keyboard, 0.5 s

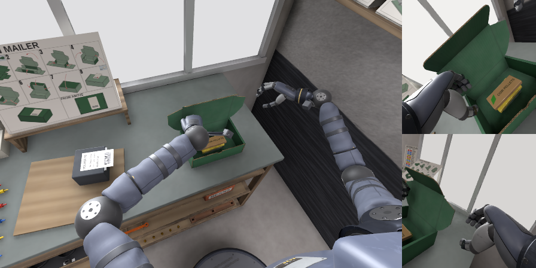R 311 631 658, -60 79 11, -56 -52 64, 41, tips 15 19 125, 21 74 126, 4 75 126, -13 75 122, -27 77 109. L 26 670 491, 1 98 19, 11 19 -98, 45, tips 15 -18 124, 21 -77 125, 4 -78 125, -12 -78 122, -27 -81 109. Base. Camera 810, 6 81 59, 100 -7 0

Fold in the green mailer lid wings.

R> a8 w3 k14 e13 j12 middle 0 -1 0 L> a101 r25 s25 i15 e5 l13 x4 thumb 0 1 0 index 0 3 0 middle 0 3 0 ring 0 2 0 little 0 1 0
